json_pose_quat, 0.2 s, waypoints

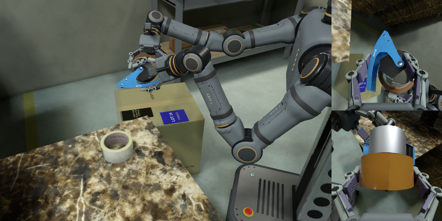R 620 128 164, -16 87 -47, 98 18 -1, 99. L 607 199 178, 85 -17 -51, 43 -35 83, 70. Camera 267 949 651, 26 -76 -60, -95 -32 0
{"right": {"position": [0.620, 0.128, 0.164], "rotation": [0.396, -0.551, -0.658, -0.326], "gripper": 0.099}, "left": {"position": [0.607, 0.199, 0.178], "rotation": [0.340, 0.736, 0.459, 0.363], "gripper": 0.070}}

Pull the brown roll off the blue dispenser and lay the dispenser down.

{"right": {"position": [0.623, 0.113, 0.156], "gripper": 0.060}, "left": {"rotation": [0.340, 0.736, 0.459, 0.364], "gripper": 0.061}}
